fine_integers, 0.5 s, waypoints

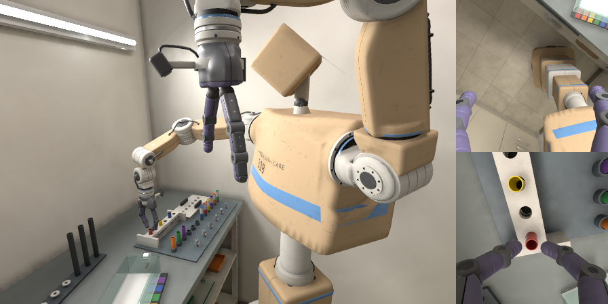R 447 -401 89, 0 0 -100, -58 81 0, 21, tips 0 -20 145, 0 18 146. L 328 244 554, 0 0 -100, 0 -100 0, 126, tips 0 75 146, 0 -74 147. Base. Camera 430 564 646, -32 -91 -25, -94 33 -1
44676,-40108,8947,-9570,29868,33,2098,0,-1977,14541,0,1781,14600,32790,24356,55412,-31414,1,35,12610,0,7455,14602,0,-7408,14653,0,0,0

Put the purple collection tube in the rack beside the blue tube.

36985,-38775,14070,-9576,29880,119,2782,0,-2280,14646,0,2160,14608,32742,24379,55427,-31425,-1,12,12610,0,7455,14602,0,-7408,14653,3,-1,-1
